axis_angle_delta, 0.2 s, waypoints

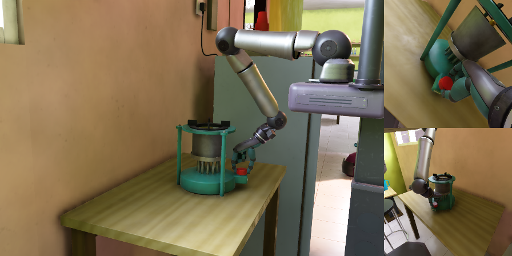R 362 -57 72, 5 2 -100, 91 40 5, 21, tips 14 22 124, 14 70 125, 6 45 63, -10 42 56, -22 41 51. Base. Camera -120 1161 470, 50 -85 -18, -86 -51 2

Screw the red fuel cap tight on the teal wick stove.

position: 0.0 0.0 0.0; rotation: 0.30 0.07 -0.95 22.7; gripper: 0.5; thumb: 0.3 2.2 -0.6; index: 0.4 -2.4 -0.7; middle: 0.0 0.0 0.0; ring: 0.0 0.0 0.0; little: 0.1 -0.1 0.1
base: 0.0 0.0 0.0
